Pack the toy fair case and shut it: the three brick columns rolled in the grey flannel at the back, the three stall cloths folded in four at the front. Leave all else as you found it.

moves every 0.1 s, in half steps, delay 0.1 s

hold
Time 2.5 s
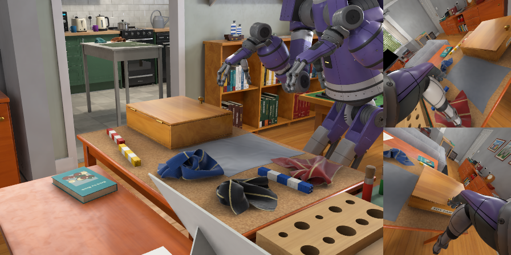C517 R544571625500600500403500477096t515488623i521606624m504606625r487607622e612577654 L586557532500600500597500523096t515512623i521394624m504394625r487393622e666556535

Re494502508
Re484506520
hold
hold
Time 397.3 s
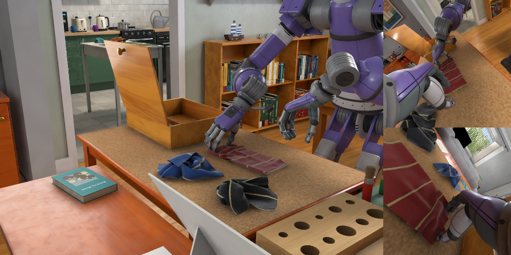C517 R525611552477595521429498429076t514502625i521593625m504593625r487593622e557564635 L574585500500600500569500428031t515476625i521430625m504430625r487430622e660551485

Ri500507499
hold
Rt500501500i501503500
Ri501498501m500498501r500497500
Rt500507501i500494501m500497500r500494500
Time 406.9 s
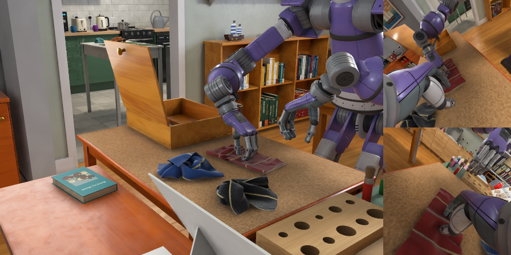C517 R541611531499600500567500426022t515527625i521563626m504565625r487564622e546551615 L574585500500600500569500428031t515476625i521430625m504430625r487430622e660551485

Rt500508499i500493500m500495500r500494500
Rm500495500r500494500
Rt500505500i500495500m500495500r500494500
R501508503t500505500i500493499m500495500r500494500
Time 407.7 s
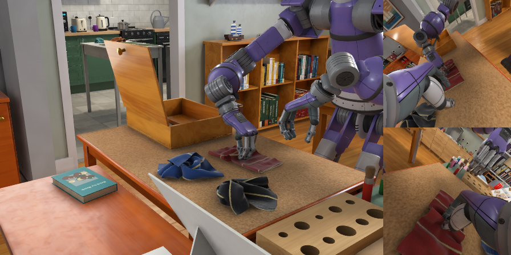C517 R541611531500600500567500426004t514534625i522552626m504554626r487550621e546551615 L574585500500600500570500428031t515476625i521430625m504430625r487430622e660551485

Rm500494499
Rm500495500
Rt501510498i499497499m500499500
Rt503522493i498491496m500497498
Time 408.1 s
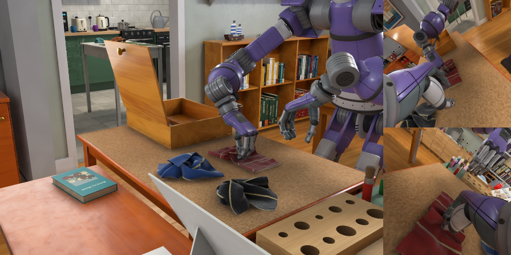C517 R541611531500600500567500426001t514533625i522549625m504549625r487547622e546551615 L574585500500600500570500428031t515476625i521430625m504430625r487430622e660551485

Rt504533487i497484493m501494496
Rt505534484i498482491m501492495
hold
Rt504534484i497482491m500491496
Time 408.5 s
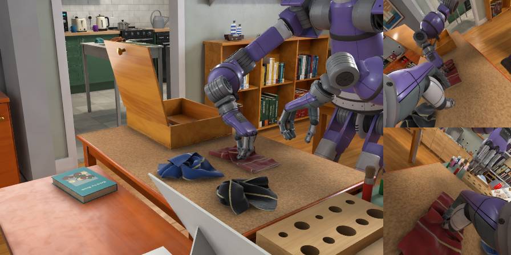C517 R541611531499600500567500426000t514536625i521549625m505549625r487547622e546551615 L574585500500600500569500428031t515476625i521430625m504430625r487430622e660551485

hold
hold
hold
hold
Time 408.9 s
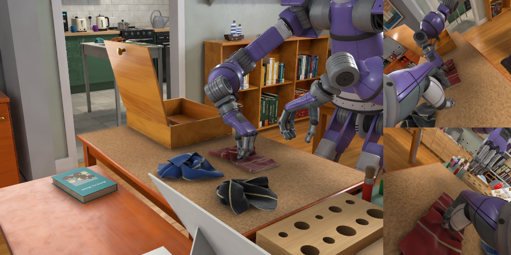C517 R541611531500600500567500426000t514536625i521549625m502549625r487547622e546551615 L574585500500600500570500428031t515476625i521430625m504430625r487430622e660551485

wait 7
R499508502
hold
hold
hold
hold
R499506502
hold
hold
R500498500
R499496502
R499490502
R500484500i498481491
R500478500500502500500
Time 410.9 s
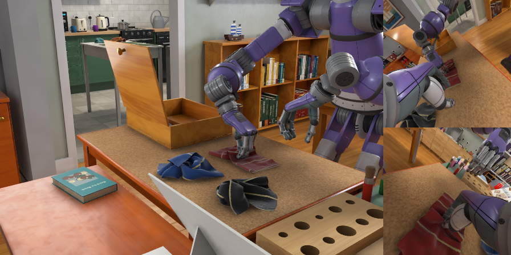C517 R541610532500600500567500426000t514537625i521549625m502549625r487547622e546551616 L574585500500600500569500428031t515476625i521430625m504430625r487430622e660551485

R500476500
R500476500
R500478500501500498500
R500484500
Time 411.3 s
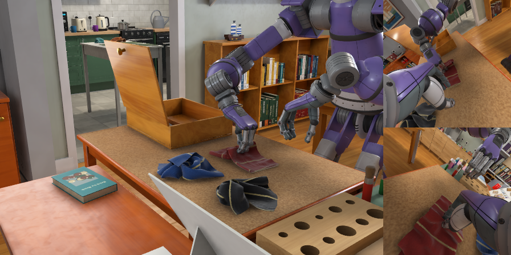C517 R541605532500600500566500425000t514537625i521549625m502549625r487547622e545549617 L574585500500600500569500428031t515476625i521430625m504430625r487430622e660551485

R500488500
hold
hold
hold
